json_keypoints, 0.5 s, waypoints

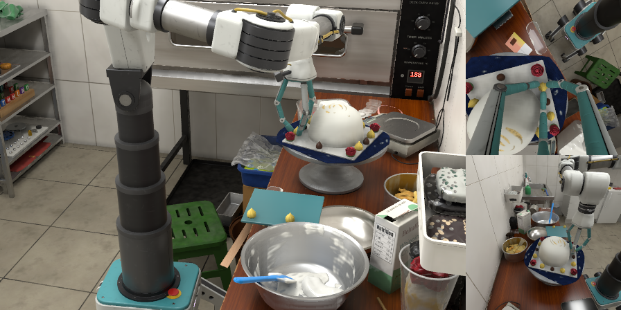R 442 4 947, 0 0 -100, -36 93 0, 17, tips 0 -16 199, 12 7 200, -14 8 200. Base. Camera 474 -1476 1628, -12 88 -46, 99 13 -1
{"arm": {"points": [441.9, 4.7, 1067.4, 448.6, -12.9, 947.4, 435.1, 21.8, 947.4], "thumb": [0.0, -16.1, 199.3], "index": [11.5, 6.9, 199.9], "middle": [-13.5, 7.6, 199.5]}, "base": [0.0, 0.0, 0.000]}

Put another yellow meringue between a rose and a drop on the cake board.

{"arm": {"points": [441.9, 4.5, 1067.5, 449.2, -14.8, 947.6, 434.4, 23.4, 947.5], "thumb": [0.0, -18.5, 199.1], "index": [13.1, 8.3, 200.1], "middle": [-15.9, 8.8, 199.7]}, "base": [0.0, -0.1, 0.000]}
